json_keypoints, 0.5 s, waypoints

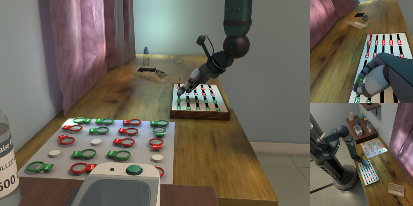R 550 22 68, 50 58 -64, 44 -81 -40, 8, tips 15 31 124, 15 63 125, 7 44 64. Base. Camera 85 833 354, 54 -77 -33, -82 -58 0
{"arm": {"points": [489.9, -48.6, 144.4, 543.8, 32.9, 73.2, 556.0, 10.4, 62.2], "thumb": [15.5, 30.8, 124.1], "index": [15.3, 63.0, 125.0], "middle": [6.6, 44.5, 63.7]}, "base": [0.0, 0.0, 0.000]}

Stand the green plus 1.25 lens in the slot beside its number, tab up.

{"arm": {"points": [489.8, -49.1, 135.6, 543.0, 33.6, 65.0, 556.8, 8.1, 52.6], "thumb": [15.5, 26.8, 124.1], "index": [15.2, 66.6, 125.0], "middle": [6.6, 44.5, 64.6]}}
